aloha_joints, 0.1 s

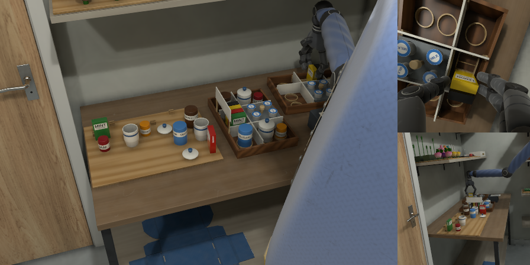R joints 26 36 51 52 -14 -94 -17, 572 -1028 87, 1 -1 -100, 87 -49 1, 58, tips 0 -41 177, 15 38 178, -15 41 178. Torso joints 932. Base. Camera 2 521 1021, 48 -62 -63, -80 -60 -2
[0.454, 0.620, 0.897, 0.906, -0.239, -1.635, -0.292, 0.38, 0.000, -0.041, 0.177, 0.015, 0.038, 0.178, -0.015, 0.041, 0.178, 0.932, 0.000, 0.000, 0.000]

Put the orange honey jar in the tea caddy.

[0.456, 0.617, 0.900, 0.927, -0.241, -1.656, -0.292, 0.38, 0.000, -0.041, 0.177, 0.015, 0.039, 0.178, -0.015, 0.040, 0.178, 0.932, 0.000, 0.000, 0.000]
